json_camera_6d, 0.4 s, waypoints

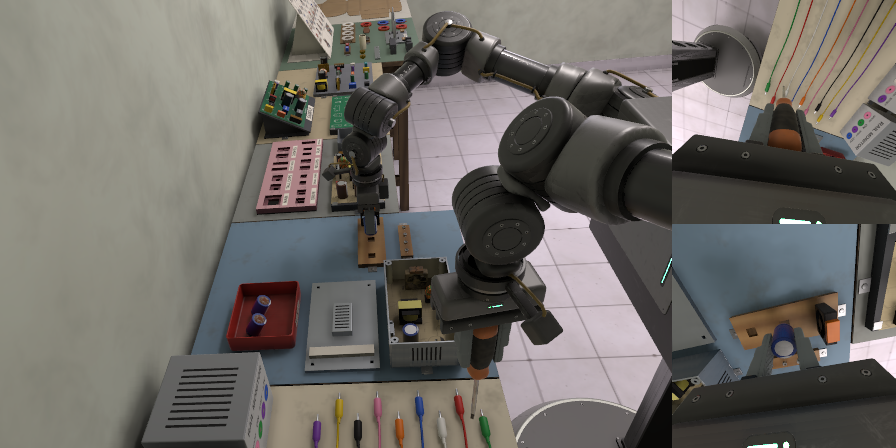R 80 -1 1170, 10 79 61, 3 -61 79, 29. L 173 155 609, 10 79 61, -99 16 -5, 29. Camera 782, -10 -79 -61
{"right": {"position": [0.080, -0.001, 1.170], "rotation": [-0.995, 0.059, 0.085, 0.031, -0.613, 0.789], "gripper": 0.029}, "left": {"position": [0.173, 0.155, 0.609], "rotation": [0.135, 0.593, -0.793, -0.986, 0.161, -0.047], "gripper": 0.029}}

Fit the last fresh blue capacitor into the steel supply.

{"right": {"position": [0.089, -0.011, 1.106], "rotation": [-0.995, 0.062, 0.084, 0.029, -0.614, 0.789], "gripper": 0.000}, "left": {"position": [0.173, 0.155, 0.609], "rotation": [0.137, 0.593, -0.793, -0.986, 0.162, -0.049], "gripper": 0.000}}
